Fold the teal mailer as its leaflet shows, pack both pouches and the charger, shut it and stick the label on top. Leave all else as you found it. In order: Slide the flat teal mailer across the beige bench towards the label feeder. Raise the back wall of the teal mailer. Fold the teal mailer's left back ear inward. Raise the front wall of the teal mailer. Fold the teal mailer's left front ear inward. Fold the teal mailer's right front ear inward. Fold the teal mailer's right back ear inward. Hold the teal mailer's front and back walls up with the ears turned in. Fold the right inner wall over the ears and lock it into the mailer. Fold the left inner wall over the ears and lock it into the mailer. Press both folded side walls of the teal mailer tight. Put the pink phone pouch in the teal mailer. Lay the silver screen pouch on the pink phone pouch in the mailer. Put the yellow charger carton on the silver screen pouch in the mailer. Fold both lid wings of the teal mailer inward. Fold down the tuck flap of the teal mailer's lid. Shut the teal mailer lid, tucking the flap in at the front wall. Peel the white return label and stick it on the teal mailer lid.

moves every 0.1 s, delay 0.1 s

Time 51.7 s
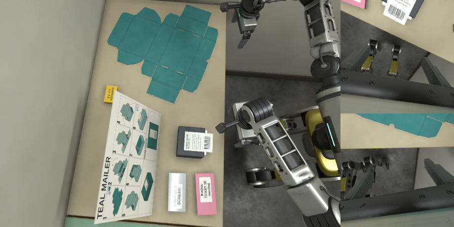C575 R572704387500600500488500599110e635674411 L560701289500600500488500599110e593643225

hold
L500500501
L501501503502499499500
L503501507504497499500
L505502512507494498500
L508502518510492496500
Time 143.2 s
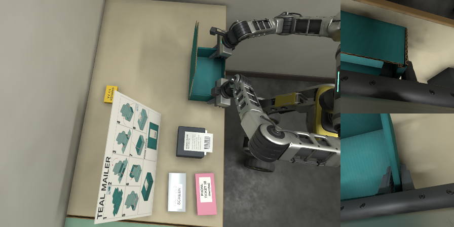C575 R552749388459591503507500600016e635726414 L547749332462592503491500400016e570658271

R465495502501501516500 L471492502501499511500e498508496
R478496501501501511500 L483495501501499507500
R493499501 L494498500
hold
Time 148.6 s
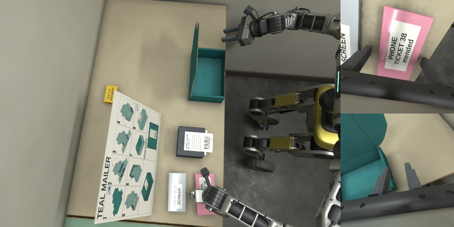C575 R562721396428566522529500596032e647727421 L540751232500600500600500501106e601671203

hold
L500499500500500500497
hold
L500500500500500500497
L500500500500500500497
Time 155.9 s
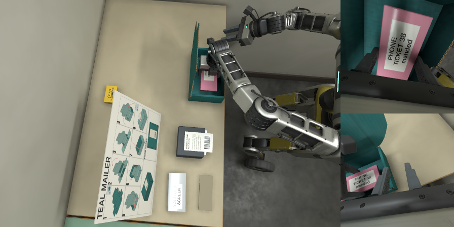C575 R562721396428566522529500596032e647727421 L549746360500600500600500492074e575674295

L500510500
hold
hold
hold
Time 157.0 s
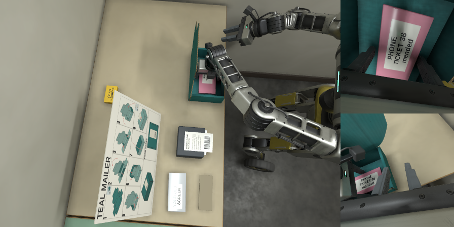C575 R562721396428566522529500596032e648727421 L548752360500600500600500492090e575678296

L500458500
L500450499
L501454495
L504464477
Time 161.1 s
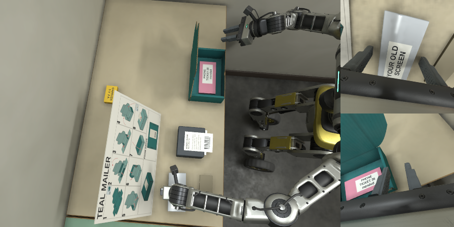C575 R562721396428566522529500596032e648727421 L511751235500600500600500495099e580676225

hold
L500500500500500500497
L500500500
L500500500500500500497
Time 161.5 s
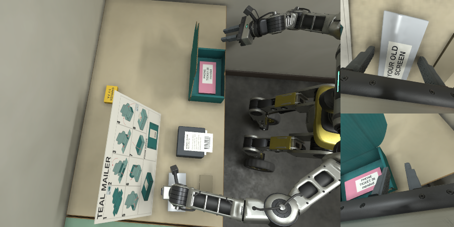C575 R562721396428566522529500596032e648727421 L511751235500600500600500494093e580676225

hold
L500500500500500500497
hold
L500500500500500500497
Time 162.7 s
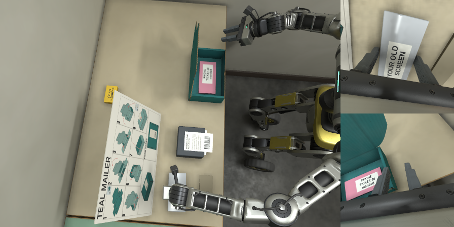C575 R562721396428566522529500596032e648727421 L511752235500600500600500494075e580676225

hold
L500500500500500500497
hold
L500498500500500500497
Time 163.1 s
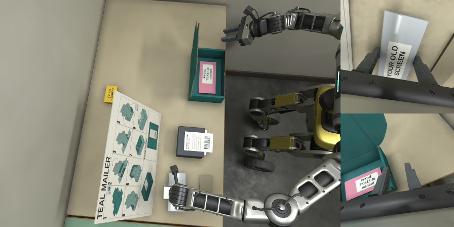C575 R562721396428566522529500596032e648727421 L511752235500600500600500494071e580676225

L500485500
L500471500500500500497
L500464500
L500464500500500500497e503482497
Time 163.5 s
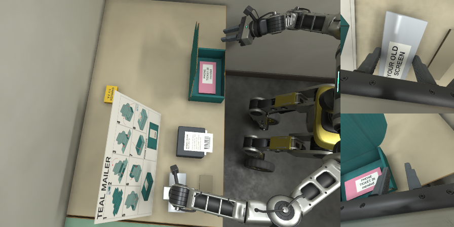C575 R562721396428566522529500596032e648727421 L511745235500600500600500494068e581673223

L500465500
L500468500500500500497
L500481500500500500497
L500494500500500499497
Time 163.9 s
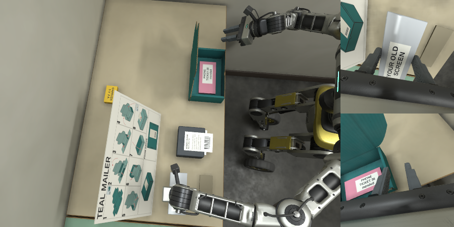C575 R562721396428566522529500596032e647727421 L511730235499600500600501494066e582667222

hold
L500500500500500500497
hold
L500500500500500500497
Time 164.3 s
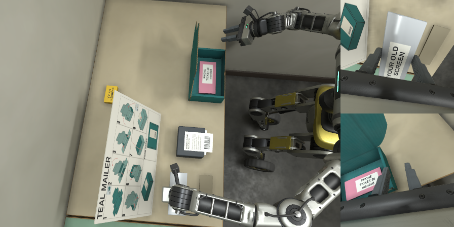C575 R562721396428566522529500596032e647727421 L511728235500600500600500494064e582666222

L502500503
L514498518
L527495533500500500497
L533494540e514492485
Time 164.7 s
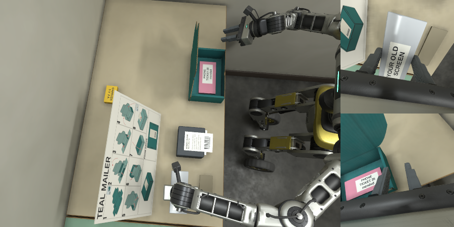C575 R562721396428566522529500596032e647727421 L514728238500600500600500494064e583666220

L533495541e511490490
L534496541
L534495541
L533495540
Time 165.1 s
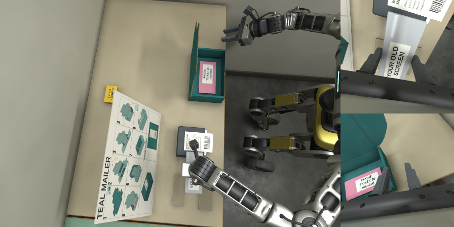C575 R562721396428566522529500596032e647727421 L528726256500600500600500494064e588662216

L533495541
L533495541501501500500e496492507
L533495541e494490510
L532495542e489491517
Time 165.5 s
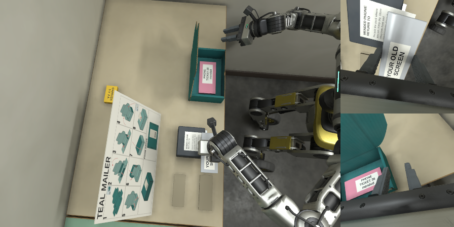C575 R562721396428566522529500596032e647727421 L543723274499600500600501493064e587660217

L529495544e486491522
L523497546e483491529
L516499549e480492537
L508501551e479494543
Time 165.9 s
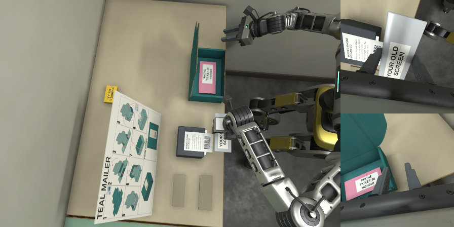C575 R562721396428566522529500596032e647727421 L557722296499600500600501493064e579655231

L501502552e481496547
L496503552500501500500
L493503551
L492504551
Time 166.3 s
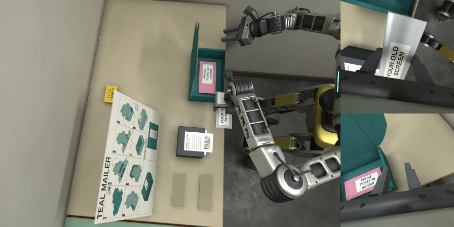C575 R562721396428566522529500596032e647727421 L557722316500600500600500492064e573654247

L491504551e494505551
L490504552e498506552
L490504552e502509552
L491505551501501500500e506511552
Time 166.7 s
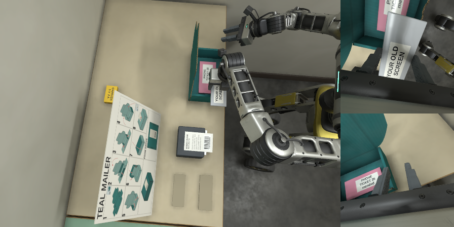C575 R562721396428566522529500596032e647727421 L554724339500600499600500492064e570656270

L491508547
L491520533
L492534517
L493541506
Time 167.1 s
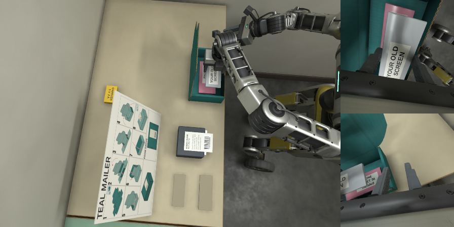C575 R562721396428566522529500596032e647727421 L550731360500600500600500492064e574667293

L495540501
L497531500
L498521499500500501520
L499511499
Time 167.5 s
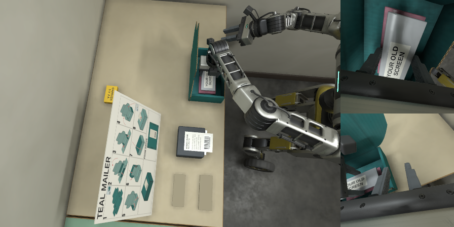C575 R562721396428566522529500596032e647727421 L549746361500600500600500491064e575674295

L499503500e500497502
Le501496503
hold
hold
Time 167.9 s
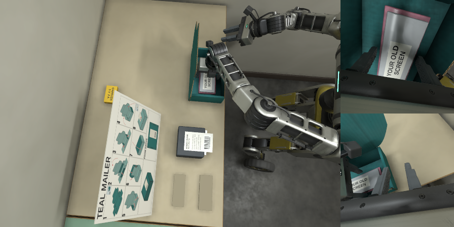C575 R562721396428566522529500596032e647727421 L548748360499600500600501491084e575675296

L500480500
L500460499
L501452498500498500500
L503454495500495500500
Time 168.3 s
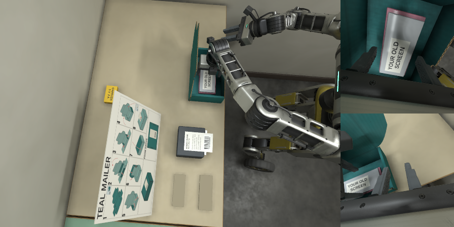C575 R562721396428566522529500596032e647727421 L548740360499600500600501491084e574670294

L506458485502488502500e496467476
L509462476503481503500
L511465471503477504500
L511467471503475504500
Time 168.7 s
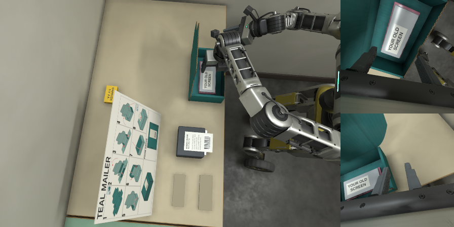C575 R562721396428566522529500596032e648727421 L551721354496600503600504509084e573656284

L511468470503475504500
L511469470504475503497e508472465
L511469470504475503497
L510470469503475504500
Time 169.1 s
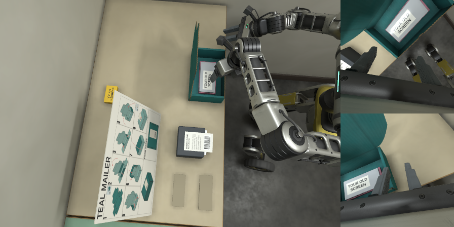C575 R562721396428566522529500596032e648727421 L556706341488599505589508546081e575644267

L505474469503476504500
L499478470503476504500
L492483470503475504500
L487488469503475504500e512491477
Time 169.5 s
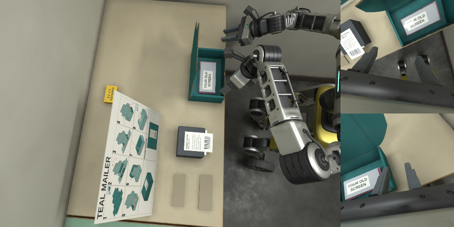C575 R562721396428566522529500596032e648727421 L558694327480598505565510576081e580635254

L480493469503475504500e510495479
L474497469503475504500e506500481
L469501469503476504500e504502484
L466504469503476504500
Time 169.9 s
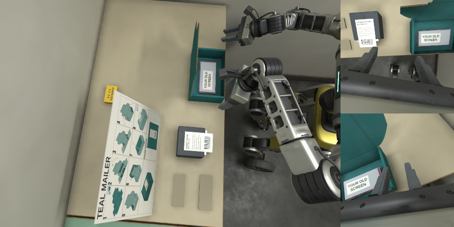C575 R562721396428566522529500596032e648727421 L548691312472596500526508596081e584634242

L465504468503475504500
L466505468503475505500
L466505468504476505500
L468504471503478504500e500504495
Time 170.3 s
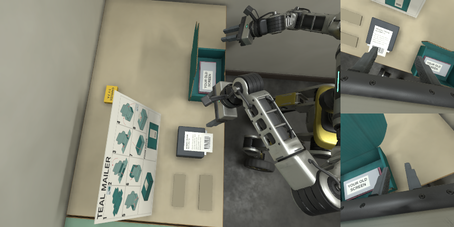C575 R562721396428566522529500596032e648727421 L534692300467594494492504600081e584636239

L481502482502486503500
L494500495
hold
hold
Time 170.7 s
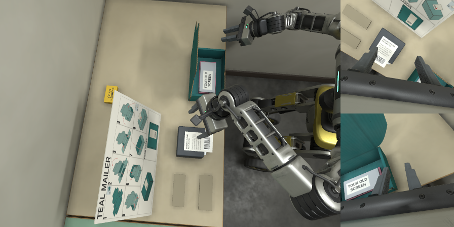C575 R562721396428566522529500596032e647727421 L525694291465593490471500596081e584637237

hold
hold
hold
L500499501
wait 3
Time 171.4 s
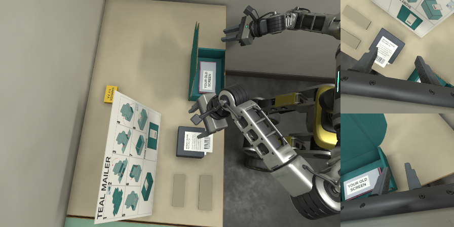C575 R562721396428566522529500596032e647727421 L525693292465593490471500596081e584637237

B504500497
B515500488
B530499476
L498502502 B543499465
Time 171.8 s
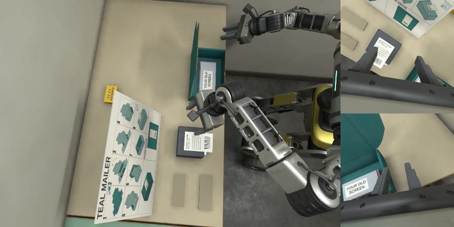C575 R561720399428565524531500595032e647727422 L521693296464593491474499597081e580637239

R499502502 B552498458
B555498455
B553498457
B546498463
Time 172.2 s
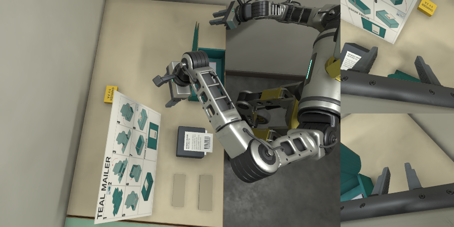C575 R550721420432566533543500590032e639727430 L497694323464593495486500599081e551637257

B534499472
R501499499 B519500484
R501498498 L502499498
hold
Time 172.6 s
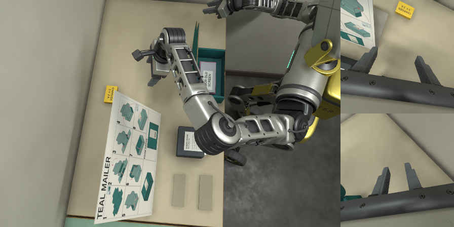C575 R545721432435566537550500587032e634727437 L486694339464593498494500600081e531637272

hold
hold
L499500500
hold
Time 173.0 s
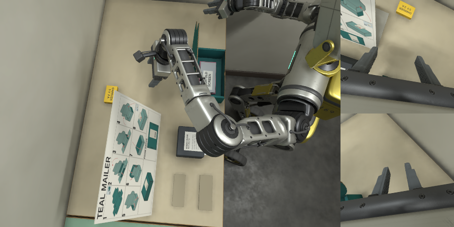C575 R546721431435566537550500587032e635727437 L487694338464593498494500600081e532637272

hold
hold
L485512501500503507500
L470524502499505515500
L465529507499503518500
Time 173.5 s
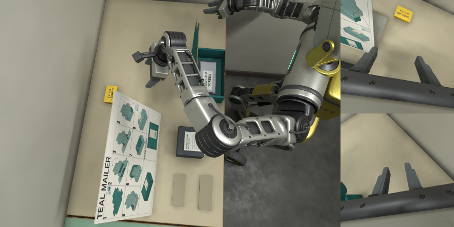C575 R546721431434566537550500587032e634727437 L482697338457590499496500600081e531638272

L466527512499501518503e488519514
L467527512499500515500e487523517
L468528510500499512505e487527515
L470529504500498508500e489527512
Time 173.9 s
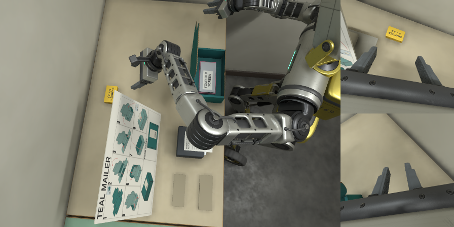C575 R546721431435566537550500587032e634727437 L467709343437577498498501600088e526646277

L473530499500498504506e492523510
L474530497501498502500e494520510
L474530495501498502505
L475531495500498501500
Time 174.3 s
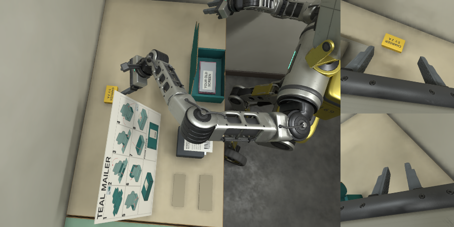C575 R546721431435566537550500587032e634727437 L455723342432573496495500600099e522657283

L475531495500498501505
L475530495
L477528496500499501500
L486518497
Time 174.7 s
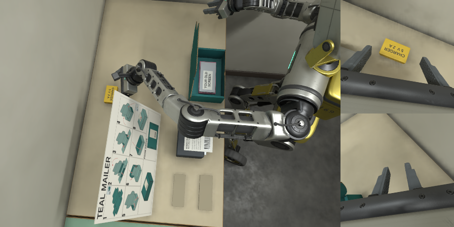C575 R546721431435566537550500587032e634727437 L444736340431573495492500600104e521667288

hold
hold
hold
L495508501500503500500
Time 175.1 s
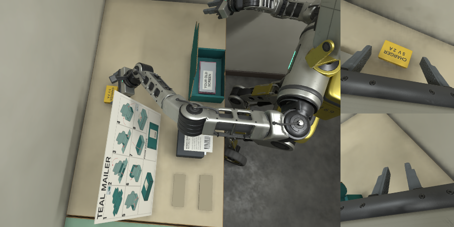C575 R546721431435566537550500587032e634727437 L441739340431572494492500600104e520671291

L490515502500506500500
L490518502500507499500
L492517501500506500500
L494516501
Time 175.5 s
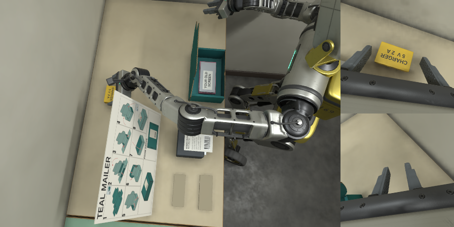C575 R546721431435566537550500587032e634727437 L438745340431573500500500600104e520676292

L496514501
L498508500
hold
hold
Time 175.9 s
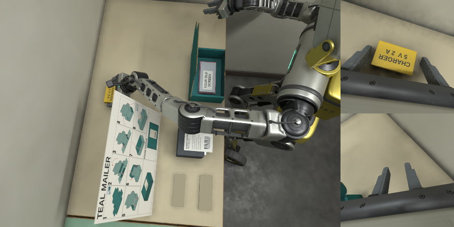C575 R546721431435566537550500587032e634727437 L436750340431572501501500600104e521680294

L501500500500500500497
L500500500500500500496
hold
L500500500500500500497
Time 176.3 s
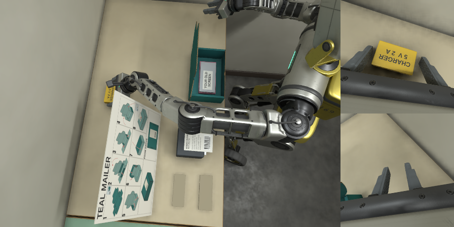C575 R546721431435566537550500587032e634727437 L436750340431572501501500600100e521680294

hold
L500499500500500500497
hold
L500500500500500500497
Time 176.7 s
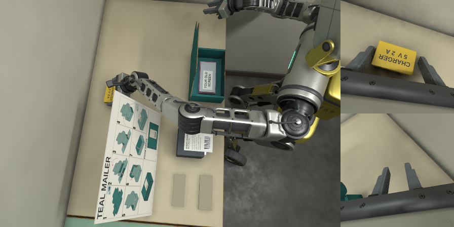C575 R546721431435566537550500587032e634727437 L436750340431572501501500600094e521680294

hold
L500500500500500500497
L500500500
L500500500500500500497
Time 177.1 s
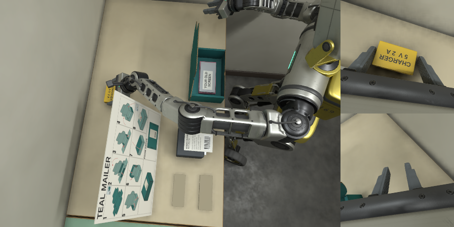C575 R546721431435566537550500587032e634727437 L436750340431572501501500600088e521680294

hold
L500500500500500500497
hold
L500500500500500500497
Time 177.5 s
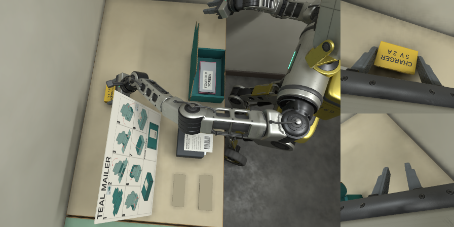C575 R546721431435566537550500587032e634727437 L436750340431572501501500600082e521680294

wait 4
L502491500
L505480500500498500500
L511472499500495500500
L518470499500492499500e500474492
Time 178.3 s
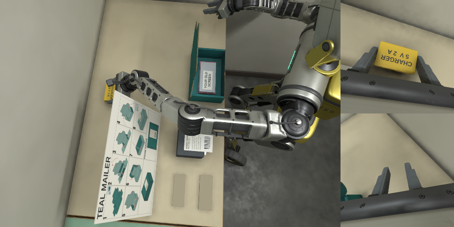C575 R546721431435566537550500587032e634727437 L437746340431572500500500600081e520677292

L523469501e501472489
L525469503e502474486
L526469504e503476486
L526468505500501499500e504477486
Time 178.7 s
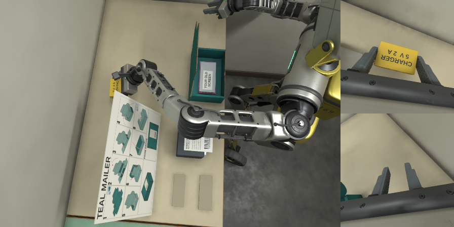C575 R546721431435566537550500587032e634727437 L447732341432573496493500600081e521666287

L526468505500502499500e504479488
L526469505500502499500e505480488
L526469504500502498500e506480489
L527469502500502497500
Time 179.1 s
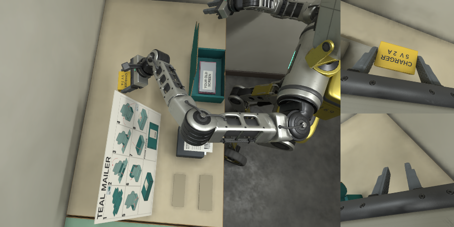C575 R546721431434566537550500587032e634727437 L460716343432574498496500600081e523654280

L529472496500502493500
L531475491500501488500
L532476489500500485500
L532476489500500484500e508487486
